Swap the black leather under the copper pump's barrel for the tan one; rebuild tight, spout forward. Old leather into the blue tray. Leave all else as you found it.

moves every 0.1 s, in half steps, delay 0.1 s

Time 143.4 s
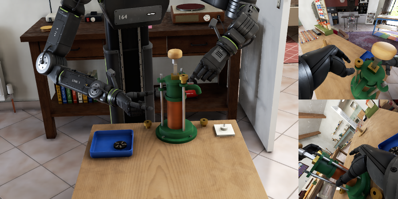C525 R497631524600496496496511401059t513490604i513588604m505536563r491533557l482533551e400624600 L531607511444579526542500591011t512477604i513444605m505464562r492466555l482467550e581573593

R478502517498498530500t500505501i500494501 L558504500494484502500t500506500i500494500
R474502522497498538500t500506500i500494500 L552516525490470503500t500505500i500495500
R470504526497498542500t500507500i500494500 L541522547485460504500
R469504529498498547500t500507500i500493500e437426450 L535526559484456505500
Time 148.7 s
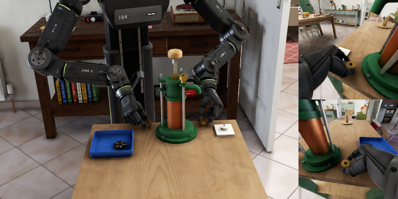C525 R493657534563576486479500402009t512524604i512556605m505536556r492533551l483533546e398614584 L543656534454577455430500571011t513477604i513445605m505463558r492466552l483466547e586612634

R498432501500492500500m500500498r500500498l500500498 L501428502500504500500
R500414500500482500500 L501402502499510498500m500500498r500500498l500500498e537454486
R499398498500470500500 L501382502500518500500e548438483
R499390498500460500500m500501499r500501499l500501499 L500368500500522500500e550428479
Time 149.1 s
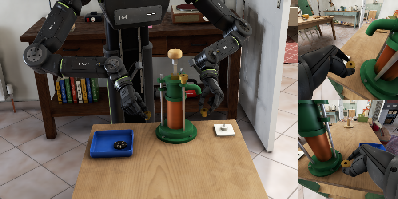C525 R493646534564576490484500401009t512524604i512556605m505536554r492533549l482533544e395610580 L543645534453577456432500573011t513477604i513445605m505463555r492466550l482466544e589609633

R499386498500454500500 L500360500500524500500m500500498r500499498l500499499e548426481
R499384498500452500500 L500356500500526500500e543424480
R499382498500452500500 L498354501500526500500e538426481
R500380497500452500500m500501499r499501499l500501500 L494358502500526500500e530428477
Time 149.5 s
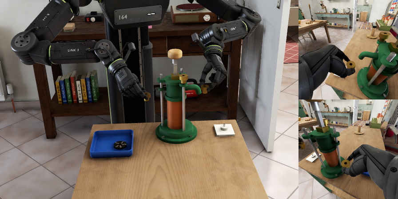C525 R493628534564577505509500400010t512524604i512556605m505537553r492534548l482534543e389598573 L543622534448577463442500582011t513477604i513445605m505463553r492465548l482466543e597597630

R500380497500452500500 L472376504500522500500e514446466
R504384492502452499500 L445400504500518500500t501480493m500499499r499499499l500499500e500466454
R519398475502458499500 L419436507500512500500
R536416455500466497500 L409468507
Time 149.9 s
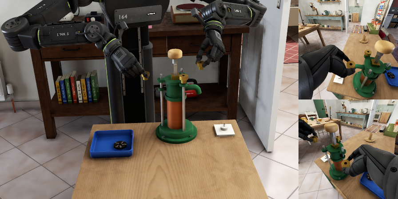C525 R493609534560577522535500406010t512524604i512556605m505538552r491535547l482535543e386583567 L538603534444577469452500588011t513477604i512445605m505462553r492465547l482465543e600587625

R551444438500478497500 L420492501
R557470436 L441504495
R553492457 L466506496
R544504481
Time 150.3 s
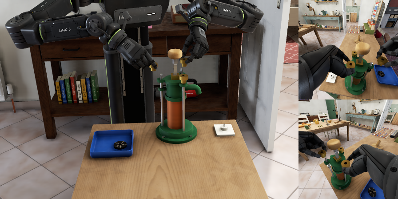C525 R501601524557576531546501411010t512524604i512556605m505538552r491535547l482535543e393578559 L525601534444577470454500589011t513477604i512445605m505462552r491464547l482465543e595590616

R527506499
hold
hold
hold
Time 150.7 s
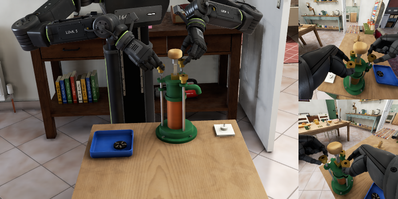C525 R505602523557576530546500411010t512524604i512556605m505538552r491535547l482535543e399580557 L524601534443577470454500589011t513477604i512445605m505462552r491464547l482465543e594590615

hold
R501502504 L498502501
R504504505 L498506501
R505506506 L498510501
R505506506 L500512503
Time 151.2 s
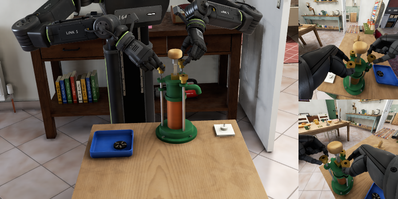C525 R506602523557576530546500411010t512524604i512556605m505538552r491535547l482535543e399580557 L524602533443577470454500589011t513477604i512445605m505462552r491464547l482465543e593591615

R502508506 L500512503
R501510504 L500512503
R500512503 L500514503
R500514503 L500514503
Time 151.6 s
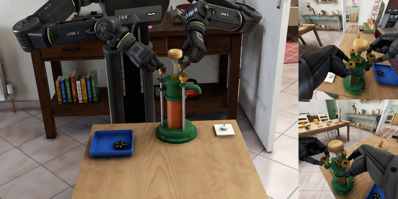C525 R506603524558576530546500411010t513524604i512556605m505538552r491535547l482535543e399581557 L524605534443577470454500589011t513477604i512445605m505462552r491464547l482465543e593592616

R498518501 L501512502
R498522501 L500508500
R498516501
hold
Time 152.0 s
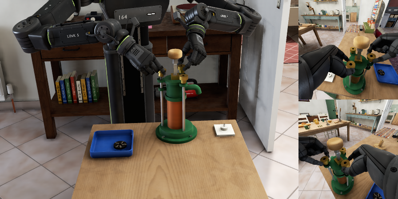C525 R506606523558576530546500411010t514524604i512556605m505538552r491535547l482535543e399582557 L524606533443577470454500589011t513477604i512445605m505462552r491464547l482465543e593593616

hold
hold
R501498502
hold
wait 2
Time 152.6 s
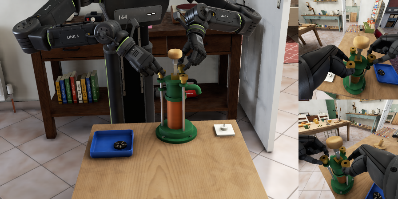C525 R506606523557576530546500411010t513524604i512556605m505538552r491535547l482535543e399582557 L524606533443577470454500589011t513477604i512445605m505462552r491464547l482465543e593593616

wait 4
Rt501516495i503484495r500501499 Lt501484495i503516495
Rt500506499i501494499 Lt500494499i501506499
Rt500499500i500501500r500499500 Lt500501500i500499500
Ri500501500r500499500 Lt500501500i500499500
Rt501499500i500502500 Lt500502500i500498500
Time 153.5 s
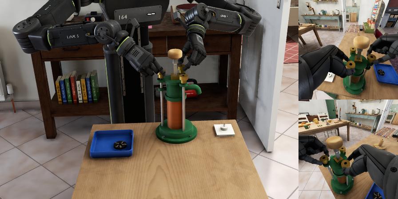C525 R506606523557576530546500411013t512522605i512557605m505538552r491535547l482535543e399582557 L524606533443577470454500589014t513479604i512444605m505462552r491464547l482465543e593593616

Rt500498500i500502500 Lt500502500i500498500
Rt500497500i500503500 Lt500503500i500497500
Rt500497500
Rt500497500i500501500m500500501r500500501l500500501 Li500498500m500501503r500501502l500500501
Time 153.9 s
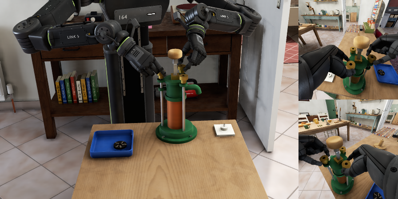C525 R506606523557576530546500411016t512520605i512560605m505538552r491535547l482535543e399582557 L524607533443577470454500589017t513481604i512441605m505462552r491464547l482465543e593593616

Rm500499504 Lm500502506r500502505l501502504
R497498502m500498506r500499505l500499504 L501498504i500499500m500501507r500500504l500501503
R488500497m500499506r500499504l500499503 L510498510m500501506r500500503l501502504
R477502490i500501500m500500505 L522496516m500500504r500500502l500500502
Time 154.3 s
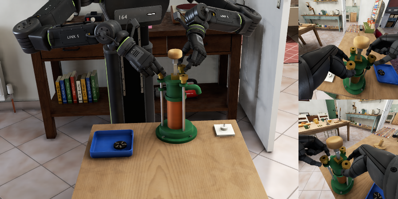C525 R506606523557576530546500411018t512518605i512560605m505537557r492534550l482534546e399582557 L524606534443577470454500589018t513482604i512439605m505464558r491465551l482466546e593593617

R468502484m500500504r500500502l501499503 L533496520m500500502
R467500483m500500502 L533496520m500500502r500500502l500500501
R475500487m500500502r500500502 L525498516l500500501
Rr500500502l500500502 Lr500500502l500500501
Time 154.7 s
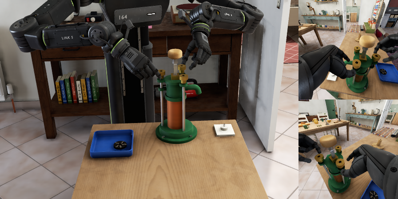C525 R501607521557576530546500411019t512517605i512562605m505536561r492534553l482533549e396581559 L529606536443577470454500589018t513482604i513439605m505464562r491466553l482466548e596591621

Rl500500501 Lm500499501
Ll501500501
Rr500500501
Rt500505500i500495500 Lt500496500i500505500r500501501l501501501
hold
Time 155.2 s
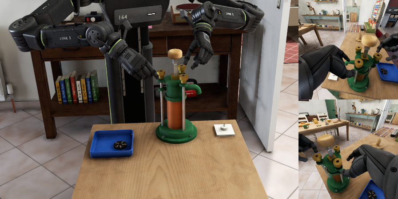C525 R500607520557576530546500411019t512517605i512562605m505536562r492534555l482533550e395581559 L530606537443577470454500589019t513482604i513439605m505463563r491466555l482466549e597591622

R500498503t500505500i500495500 Lt500496500i500505500
Rt501505499i501495499 Lt500501500i500501500
Rt502518494i503482494m500500498r500500498l500500499 Lt501490498i502511497m500500499r500500499l500500499
Rt500503499i500496499m499500500r500501500l501500500 Lt500499500i500501500r500499500l500499500
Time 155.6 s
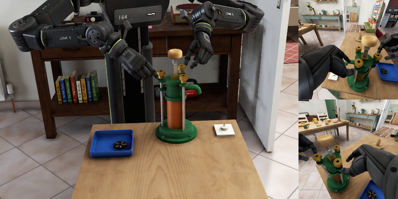C525 R500607520557576530546500411011t513523604i513556605m505536562r492534555l482533550e395581559 L530606537443577470454500589013t513479604i513444605m505463563r491467556l482467550e597591622

Rt501512496i502488496m500500498r500500499l500500499 Lt500494499i500506499l500499500
Rt499491503i498509503m500500501r500500501l500500501 Lt501483495i502516494m500500498r500499498l500500499
R506498505 L493498500t499502501i499497501m500500501r500501500l500501500
R521498511i498510503 L478498497r500501500
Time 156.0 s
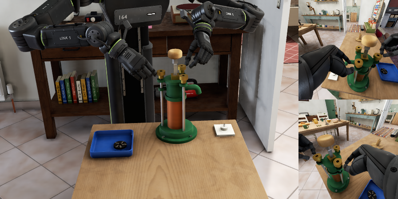C525 R500607520557576530546500411000t514533602i515545602m505537561r492534555l482533549e395581559 L530606537443577470454500589001t513471603i514452604m506463562r491466555l482467550e597591622

R545500519 L451498489
R577500524 L421500483
R582500530 L418500475
R557500537 L443500468i501505499e457512447
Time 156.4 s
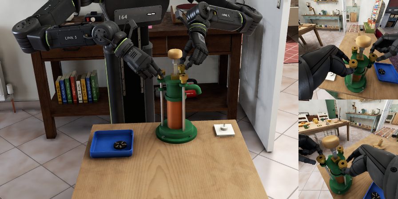C525 R506607522557576530546500411014t510519605i513555605m505537562r492534555l482533550e400582557 L524606535444577470453500589012t512476605i512440606m506463563r491467555l482468550e593593617

R502498532t503507499 L496500472i501508498e491494482
R445500517t501502500 L555498490i500502499e531482527
R414502493 L585500515e554476560
R413500469500500500500 L586498540
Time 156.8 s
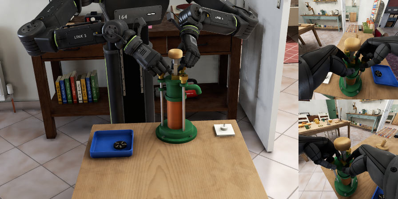C525 R508607526557576530546500411010t513524605i513556606m505537562r492534555l482533550e399583558 L522606531443577471454500589012t514479605i513446605m506463563r491467555l482468550e592593615

R444500457 L554498547t497493499
R500500464i500488498 L497498538t497490498
R553498484i500496499 L444500516t500497499
R588500513i500499500e573514467 L412500487
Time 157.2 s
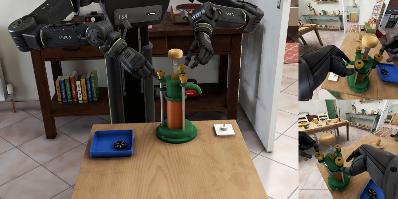C525 R501607521557576530546500411009t513524605i513555605m505536562r492534555l482533550e398582558 L529606537443577470454501589009t512476604i513445605m506463563r491467555l482468550e596592621

R582500535e563512474 L416500466
R553502550 L443500458
R499500538t505512498 L499500466i502511499
R443500521t501505499 L557498489i501503500
